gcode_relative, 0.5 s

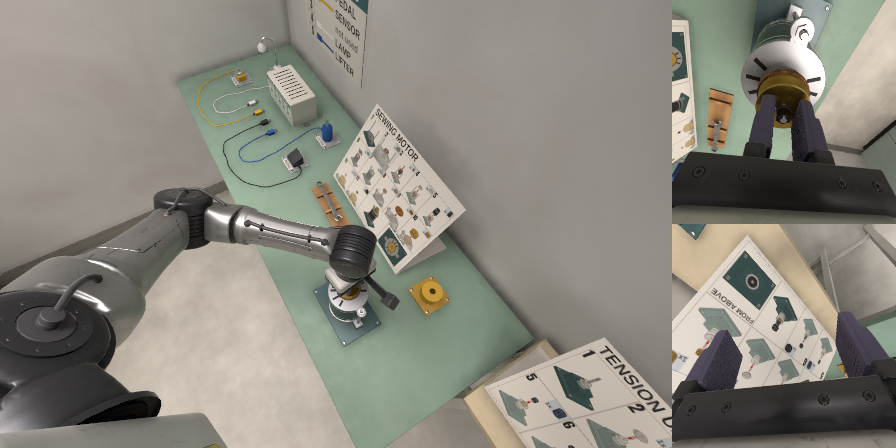R 326 -512 1108, 18 1 -98, -71 69 -13, 94. L 387 186 1047, 0 0 -100, -99 15 0, 20. Base. Head 45 61. Camera 206 46 1732, 34 34 -88, 71 -71 0

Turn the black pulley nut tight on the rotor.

T2 G91 G1 X-0.2 Y0.4 Z0.8 A0.1 B0.1 C-1.5 S0.3
